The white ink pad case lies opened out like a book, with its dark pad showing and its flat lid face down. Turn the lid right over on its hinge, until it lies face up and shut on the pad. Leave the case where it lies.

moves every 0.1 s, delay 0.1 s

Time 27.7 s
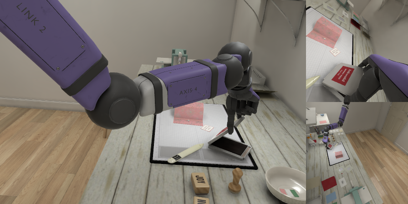C523 R567587419503599489554507584053t515497622i515598620m507532571r492528566l483531558e488542354

R509512494512500516500
R508512494511499516500
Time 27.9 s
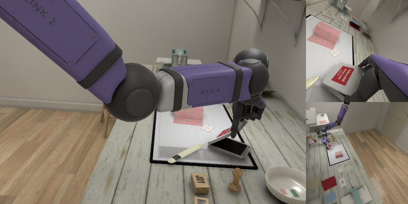C523 R569590417489599499553506585053t515497622i515598620m507532571r492528566l483531558e499534351

R507512495509499513500
R506512496506500507500t500510501i500495501r500501498
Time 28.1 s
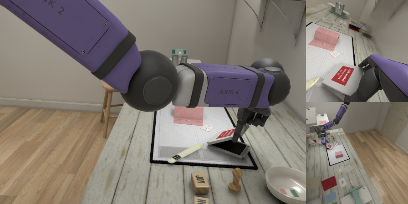C523 R570592416481598505552506585053t515497622i515598620m507532571r492528566l483531558e503531350

R504513497503500502500
R502514497
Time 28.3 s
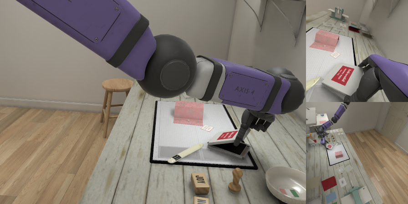C523 R571594416475596510552505586053t515497622i515598620m507532571r492528566l483531558e508525350

R502513498
R502512499501500499500t500508501i500492502r499500498
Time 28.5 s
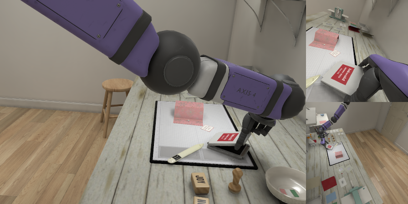C523 R572597415475596511551504586053t515498622i515599620m507532571r492529565l483531558e509524350

R502510499
R501508499
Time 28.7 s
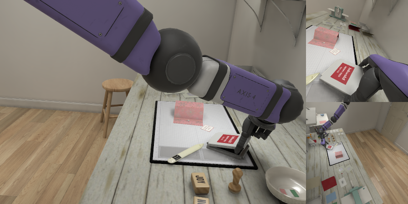C523 R572599415475596511552503586053t515498622i515599620m507532571r492529565l483531558e510523350

R501506500
hold
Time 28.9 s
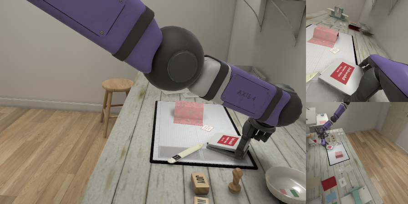C523 R572601415475596512551503586053t515497622i515599620m507532571r492529565l483531558e510523350

hold
hold
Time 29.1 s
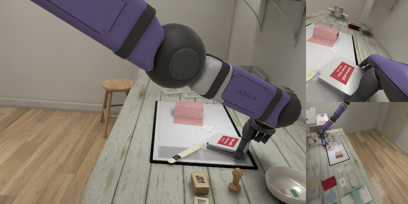C523 R572602415475596512551503586053t515497622i515598620m507532571r492529565l483531558e511522350

R500501500
R500502500
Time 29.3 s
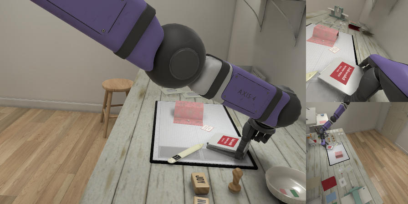C523 R572602415476596512551503586053t515497622i515598620m507532571r492529565l483531558e511522350

R500503500
R500504500
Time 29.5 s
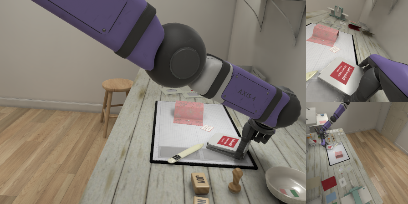C523 R572602415476596512552503586053t515497622i515598620m507532571r492529565l483531558e511522350

R500504500
R499504500
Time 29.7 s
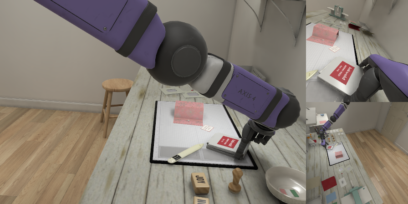C523 R572603415476596512552503586053t515497622i515598620m507532571r492529565l483531558e511521350

R500504500
R499505500
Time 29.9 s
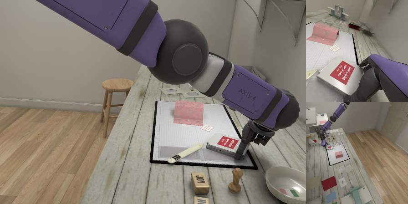C523 R572604415476596512551502586053t515497622i515598620m507532571r492529565l483531558e511520350

R500499500t500509501i500494502
hold
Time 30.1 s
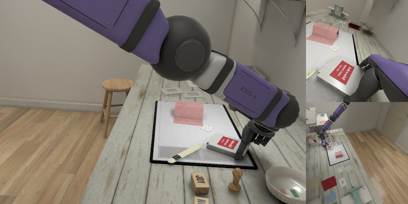C523 R573604415475596511551503586054t515496622i515598620m507532571r492529565l483531558e512519351

hold
R500500500
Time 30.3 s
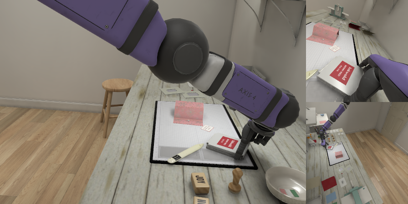C523 R572604415475596511551503586053t515497622i515598620m507532571r492529565l483531558e512520351

hold
hold
R500500500500500499500t500505501i500497501r500500499
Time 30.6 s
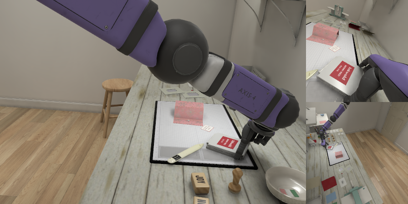C523 R572604415476596512551503586053t515497622i515598620m507532571r492529565l483531558e512520351

Rt499500500i499500500r500500499l499500500
R499499500500500499500t500499500i500501500r499500500l499500500
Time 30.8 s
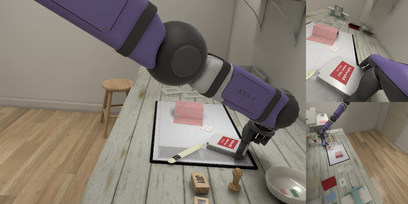C523 R572604415476596511552502586054t515496622i515598620m507532571r492529565l483531558e511521350

R500496500499500499500t500497500i500503499r499500500l501500500
R499490501498500496500t500496500i500503499r500501500l501500500
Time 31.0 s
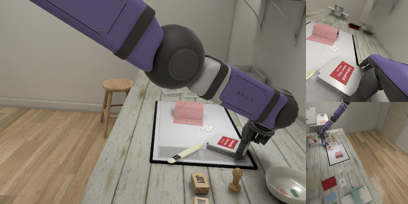C523 R572603415477597511552502586055t515495622i515599620m507532571r492529565l482531557e510522350

R499483501496500494500t500496500i500504499m500501504r500500503l501500504
R498478501494500492500m500502509r500501507l500501505
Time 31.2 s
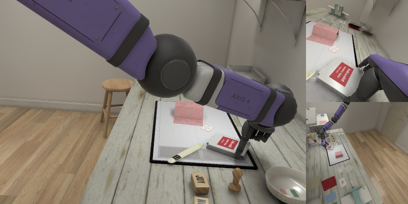C523 R572601415480598509552502586059t515492622i515601619m507532571r492529565l482531557e508526350

R499467501493500490500m500502509l500500505
R498457502492500488500i501501500m500503509r500502505l500501508
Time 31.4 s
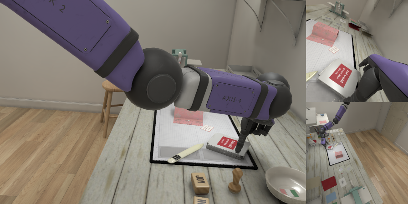C523 R572596415486599505552503585062t515491622i515603619m507533577r492529570l482531561e503531350

R497452502490500486500m500502507r500501506l500501508
R498452502489500485500t500499500m500502505
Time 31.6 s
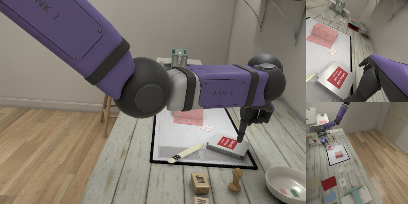C523 R572584415498600496552504585064t515491622i516603619m507535583r492531574l482531567e497537351

R498466502492500489500m500501503r500501503
R499484501l500501502
